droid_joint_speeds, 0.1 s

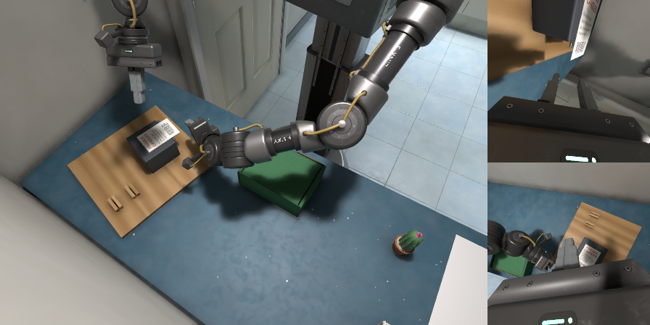R joints 88 33 -78 103 -72 -18 -59, 627 -137 323, 47 32 -82, 56 -83 -1, 0. L joints 58 6 -79 57 -44 24 -58, 525 -125 105, -18 -87 -46, -8 -45 89, 35. Torso joints 894. Base. Camera 815 395 857, -35 -36 -86, -67 74 -4

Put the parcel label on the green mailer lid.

[-0.02, -0.01, -0.01, -0.08, 0.03, 0.02, -0.07, 0.98, 0.02, -0.05, -0.03, -0.13, 0.00, 0.08, -0.03, 0.68, 0.000, 0.000, 0.000, 0.00]
